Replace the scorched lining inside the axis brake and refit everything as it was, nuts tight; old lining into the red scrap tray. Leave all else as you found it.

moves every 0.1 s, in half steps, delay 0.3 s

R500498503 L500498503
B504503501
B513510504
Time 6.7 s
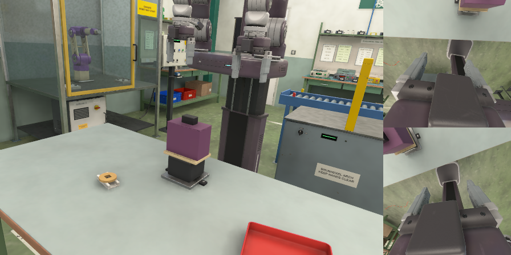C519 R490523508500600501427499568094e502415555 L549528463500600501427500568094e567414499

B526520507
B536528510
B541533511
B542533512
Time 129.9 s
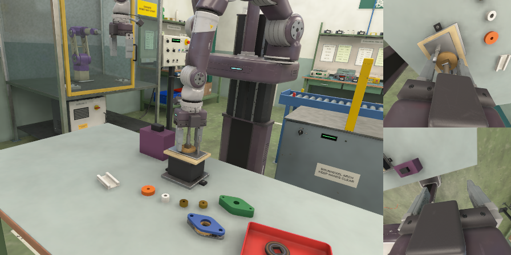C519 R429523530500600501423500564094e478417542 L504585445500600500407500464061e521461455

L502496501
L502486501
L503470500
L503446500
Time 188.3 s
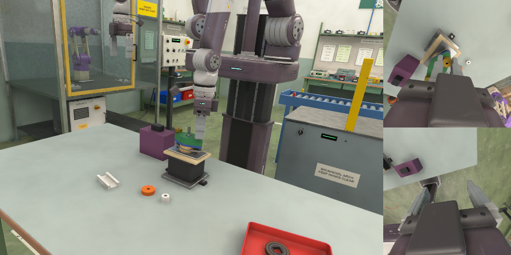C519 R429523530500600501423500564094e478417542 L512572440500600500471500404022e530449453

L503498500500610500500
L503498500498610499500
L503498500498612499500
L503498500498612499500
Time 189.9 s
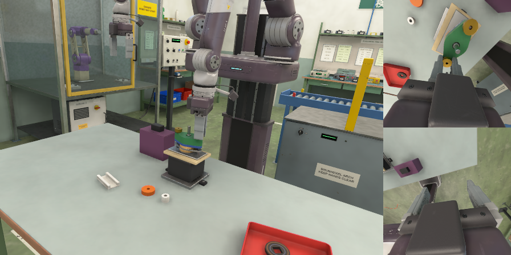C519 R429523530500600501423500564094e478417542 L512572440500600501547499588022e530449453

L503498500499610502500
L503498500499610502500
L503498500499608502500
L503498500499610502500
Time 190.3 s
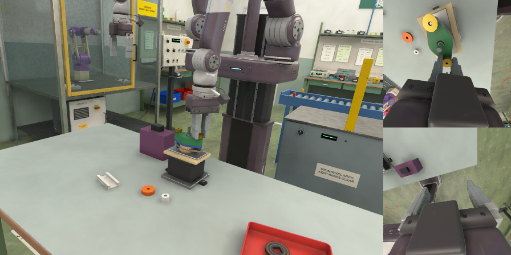C519 R429523530500600501423500564094e478417542 L512572440501600500597499524022e530449453

L503498500499602502500
L503498500499562502500
L503498500499524502500
hold
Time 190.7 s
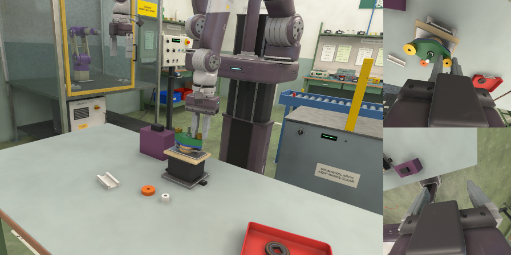C519 R429523530500600501423500564094e478417542 L512572440501600500583500445022e530449453

hold
L503498500500496500510
L503498500500488500509
L503498500499452502500
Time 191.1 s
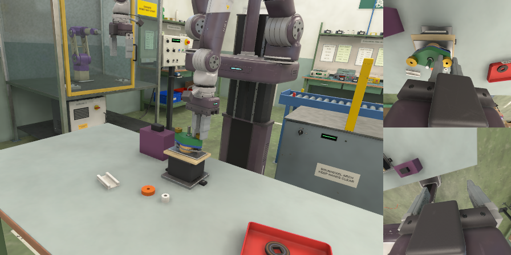C519 R429523530500600501423500564094e478417542 L512572440500600500571500430022e530449453

L502498501499412502500
L502498501502392501500
L503498500502388501500
L503498500500390500500
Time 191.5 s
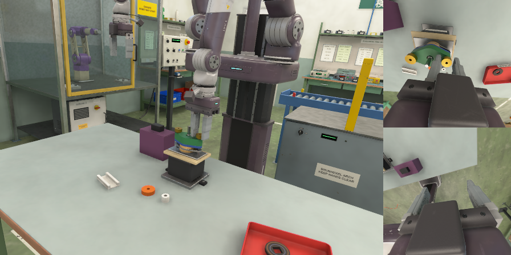C519 R429523530500600501423500564094e478417542 L512572440500600500587500450031e530449453

L502500501500392500500
L503500502500390500500
L503498500502390501500
L503498500502390501500
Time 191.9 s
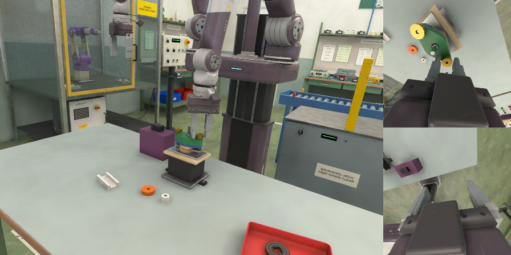C519 R429523530500600501423500564094e478417542 L512572440500600500595500531031e530449453

L502498501500390500500
L502498501500392500500
L502498501502390501500
L503500500502390501500
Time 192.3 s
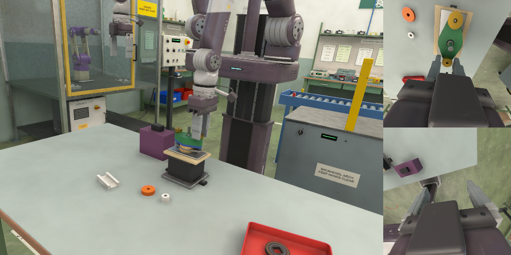C519 R429523530500600501423500564094e478417542 L512572440500600500541500591031e530449453

L503500500500390500500
L503498500500390500500
L503498502502390501500
L503498502502390501500
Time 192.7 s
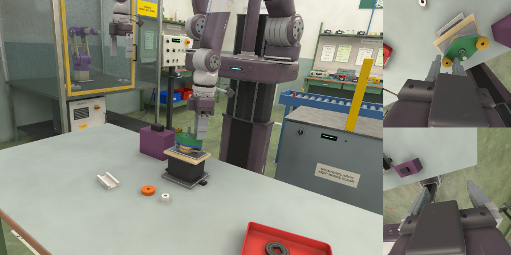C519 R429523530500600501423500564094e478417542 L512572440500600500461500592031e530449453

L502498501500390500500
L503498500500390500500
L503500500502390501500
L503500500500390503500
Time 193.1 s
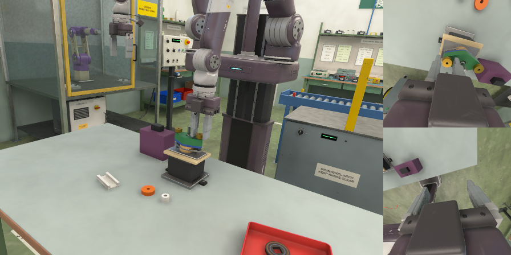C519 R429523530500600501423500564094e478417542 L512572440500600500405500533031e530449453

L502498501499390502500
L502498501500390500500
L502498501502390501500
L503498500502390501500
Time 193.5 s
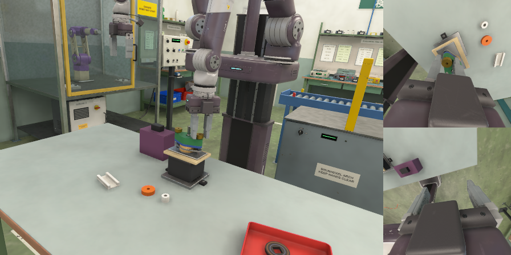C519 R429523530500600501423500564094e478417542 L512572440500600500412500452031e530449453

L503498500500388500500
L503500502500390500500
L503500502500396500500
L502498501500424500500
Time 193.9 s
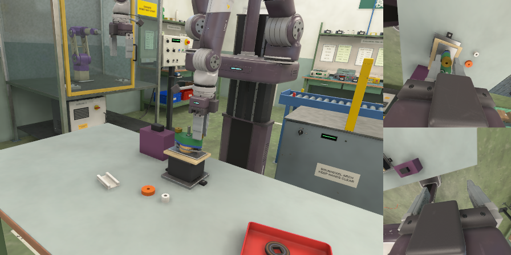C519 R429523530500600501423500564094e478417542 L512572440500600500477500403031e530449453

L503498500500458500482
L503498500499484502500
L503498500499500502500
L503498500500512500500
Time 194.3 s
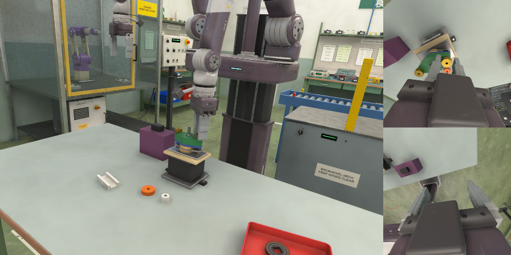C519 R429523530500600501423500564094e478417542 L512572440500600500541500409031e530449453

L503498500500526500500
L503498500500560500500
L503498500500594500500
L503498500500606500500
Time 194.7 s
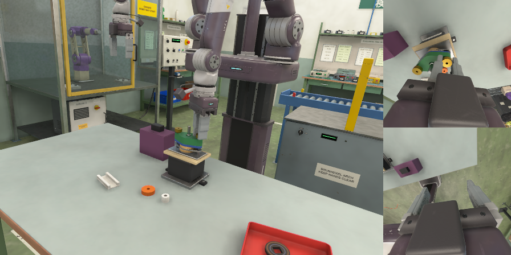C519 R429523530500600501423500564094e478417542 L512572440500600500539500408024e530449453

L503498500500608500500
L503498500498612499500
L503498500498612499500
L503498500498610499500
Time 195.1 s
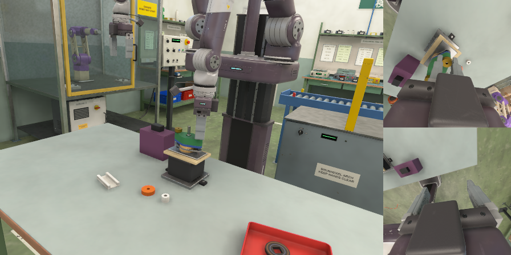C519 R429523530500600501423500564094e478417542 L512572440500600500472500404024e530449453

L503498500497610500500
L503498500497612500500
L503498500497610500500
L503498500499610502500
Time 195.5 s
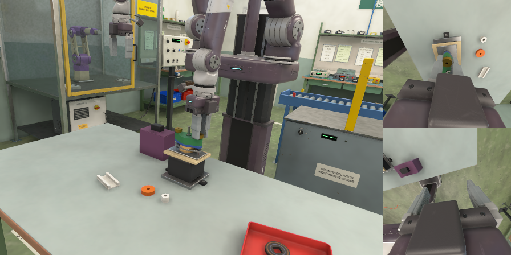C519 R429523530500600501423500564094e478417542 L512572440500600501410500457024e530449453

L503498500500610500500
L503498500498612499500
L503498500499610502500
L503498500499610502500
